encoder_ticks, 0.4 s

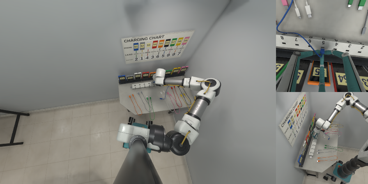R joints 98 31 -125 111 68 -53 2, 591 -63 66, 25 9 -97, 4 99 10, 8, tips 0 -13 199, 9 10 199, -4 2 197. Torso joints 450. Base. Camera 36 4 1099, 35 7 -93, 20 -98 0
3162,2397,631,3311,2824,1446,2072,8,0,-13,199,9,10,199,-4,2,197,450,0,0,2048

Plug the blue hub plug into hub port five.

3160,2400,630,3311,2822,1450,2066,0,0,-8,198,4,2,197,-3,2,197,450,0,0,2048
